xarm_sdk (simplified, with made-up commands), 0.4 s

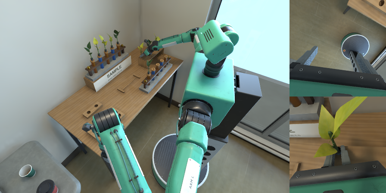R 656 -621 965, 71 -4 -70, -6 -100 0, 17. L 364 432 1222, 0 0 -100, 0 -100 0, 110. Base. Camera 157 639 1852, 23 -62 -75, -94 -35 0
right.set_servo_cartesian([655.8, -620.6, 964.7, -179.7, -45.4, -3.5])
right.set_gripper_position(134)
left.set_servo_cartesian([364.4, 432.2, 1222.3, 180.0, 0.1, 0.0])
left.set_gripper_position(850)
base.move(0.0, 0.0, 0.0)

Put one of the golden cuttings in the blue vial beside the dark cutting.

right.set_servo_cartesian([655.6, -620.7, 997.2, -179.7, -45.3, -3.5])
right.set_gripper_position(1)
left.set_servo_cartesian([364.6, 432.1, 1222.3, 179.9, 0.2, 0.0])
base.move(-0.2, -0.2, 0.0)
